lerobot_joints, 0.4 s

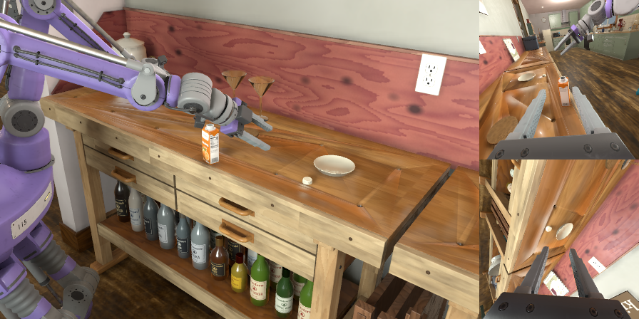R joints -4 25 100 38 40 5, 690 -26 1042, 66 46 -60, 9 75 66, 42. L joints 35 12 132 82 81 83, 455 244 1029, 67 -71 -23, -73 -68 -4, 54. Torso joints 291. Camera 673 -1010 1473, -4 89 -45, 100 5 1
{"right_j1.pos": -4.3, "right_j2.pos": 24.8, "right_j3.pos": 100.4, "right_j4.pos": 38.2, "right_j5.pos": 40.4, "right_j6.pos": 4.9, "right_grip.pos": 53, "left_j1.pos": 35.4, "left_j2.pos": 12.1, "left_j3.pos": 132.3, "left_j4.pos": 81.9, "left_j5.pos": 80.9, "left_j6.pos": 83.3, "left_grip.pos": 68, "t1.pos": 291.2}

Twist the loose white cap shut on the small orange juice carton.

{"right_j1.pos": -12.4, "right_j2.pos": 40.9, "right_j3.pos": 95.1, "right_j4.pos": 7.8, "right_j5.pos": 38.0, "right_j6.pos": 4.3, "right_grip.pos": 52, "left_j1.pos": 29.8, "left_j2.pos": 21.7, "left_j3.pos": 138.7, "left_j4.pos": 79.8, "left_j5.pos": 80.3, "left_j6.pos": 85.5, "left_grip.pos": 68, "t1.pos": 291.2}
